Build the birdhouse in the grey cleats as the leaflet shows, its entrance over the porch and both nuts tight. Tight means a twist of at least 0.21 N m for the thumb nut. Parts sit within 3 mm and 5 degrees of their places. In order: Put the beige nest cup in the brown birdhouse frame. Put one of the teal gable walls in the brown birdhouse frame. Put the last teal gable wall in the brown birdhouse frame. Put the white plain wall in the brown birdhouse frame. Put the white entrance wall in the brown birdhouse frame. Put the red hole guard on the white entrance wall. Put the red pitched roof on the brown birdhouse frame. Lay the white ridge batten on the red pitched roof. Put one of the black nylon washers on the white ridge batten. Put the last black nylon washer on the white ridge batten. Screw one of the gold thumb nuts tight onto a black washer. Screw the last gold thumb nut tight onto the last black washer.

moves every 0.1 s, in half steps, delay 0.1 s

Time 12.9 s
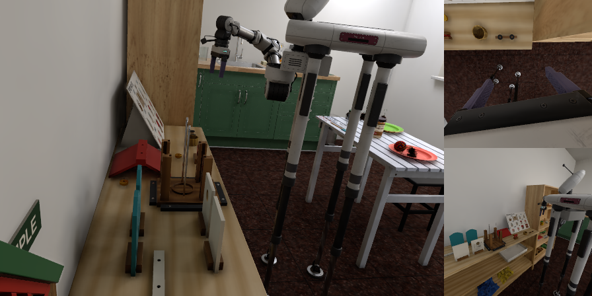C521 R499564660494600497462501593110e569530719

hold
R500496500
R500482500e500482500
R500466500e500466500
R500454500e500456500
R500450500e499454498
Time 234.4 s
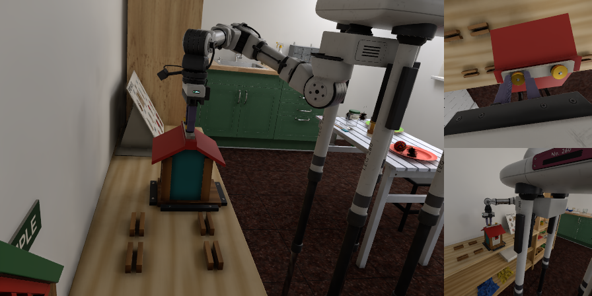C521 R484577482499600500490500599026e516516568

R503502501501618497500
R503502501499618498500e500504500
R503502501499618498500e499508503
R503504501499614498500
R503504501501598497500
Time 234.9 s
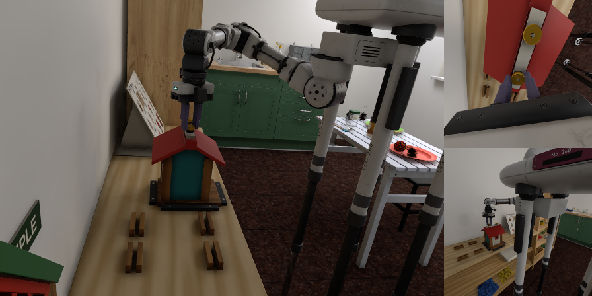C521 R484577482500600500585500553026e516515567

R503504501501576497500
R503504501501542497500
R503504501501514497500
hold
R502502499500500500500
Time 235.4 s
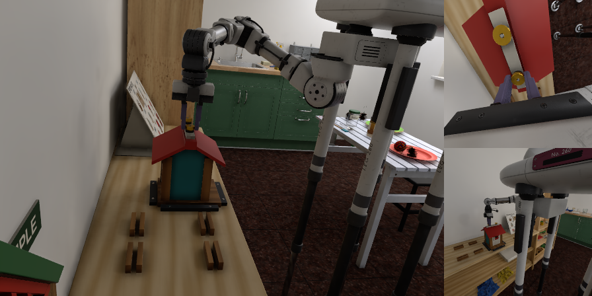C521 R484577482500600500600500509026e518510566

hold
hold
R502502499500498500510
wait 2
R500502500
R500500500500492500500
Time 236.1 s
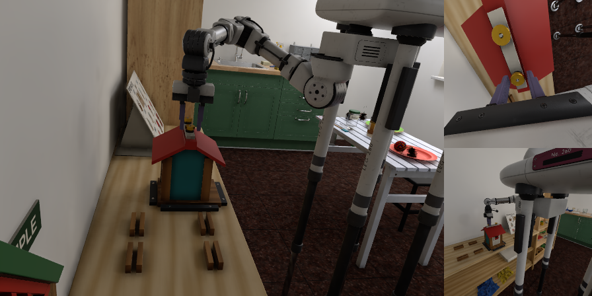C521 R484577482500600500600500509036e518510566

R500500500500454500500e491524505
R500500500500410500500
R500500500500392500500
R500500500498390501500
R500500500499388503500
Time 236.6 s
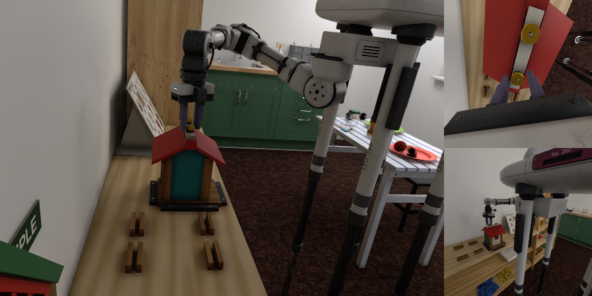C521 R484577482501600500573499568036e516516568

R500500500501388502500
R498500501501390502500
R498500501500390500500e490538503
R500500500500388500500
R499500498499388503500
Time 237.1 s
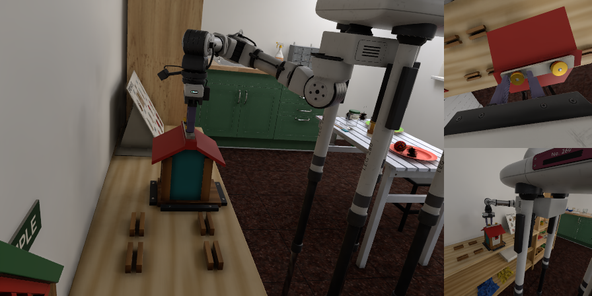C521 R484577483501600500477500597036e513525568

R499500498499388503500
R500500500500390500500
R500500500500390500500
R500500500501388502500
R501500502501388502500e500500500
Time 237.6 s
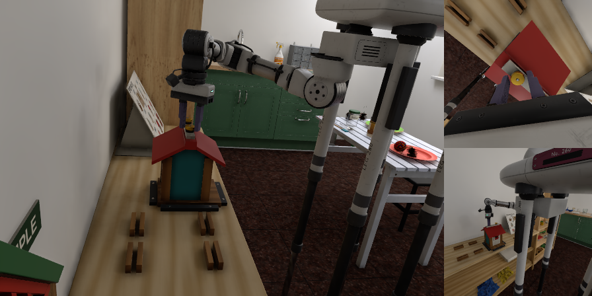C521 R484577482500600500404501528036e512532568

R500500500500390500500e503488501
R500500500500390500500
R500500500498388501500
R500500500498388501500e502500503
R500500500501390502500e503484501
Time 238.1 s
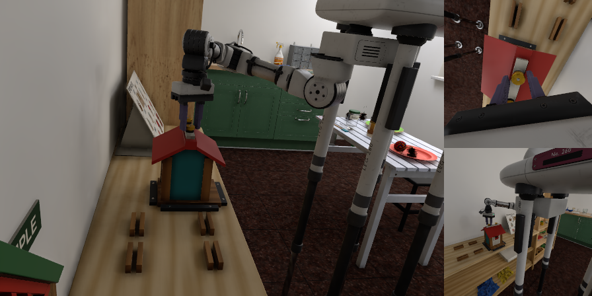C521 R484577482501600499428500431036e511534568

R500500500501390502500
R500500500500388500500
R500502500500388500500e501498502
R500500500501392502500e503484501
R500498500501408502500
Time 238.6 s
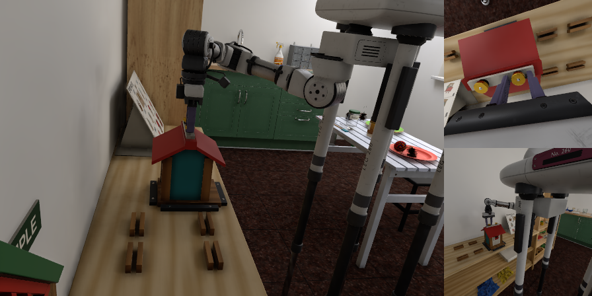C521 R484578482501600500524500403036e511533568

R500500500500428500500
R500502500500460500500
hold
R500500500500498500500
hold
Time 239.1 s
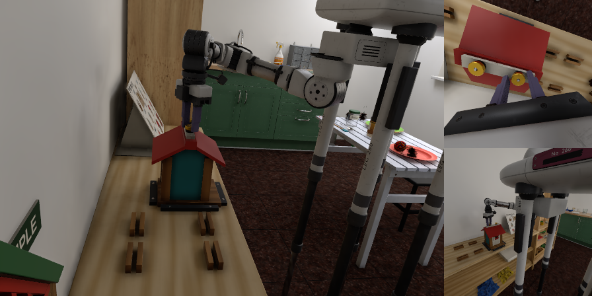C521 R484577482500600500563500422036e511534568

R500500500
R500500500500500500464
hold
hold
hold
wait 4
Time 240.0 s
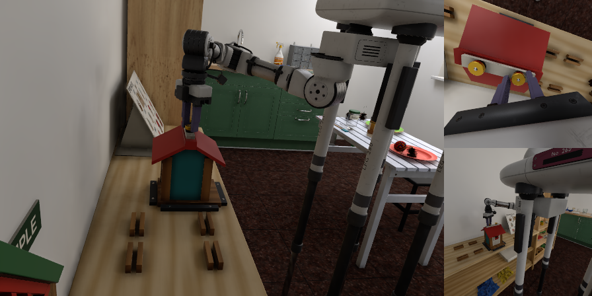C521 R484577482501600500563500423027e511534568

R500500500500510500500
R500500500500550500500
R500500500500594500500
R500500500499614498500
R501500502499616498500
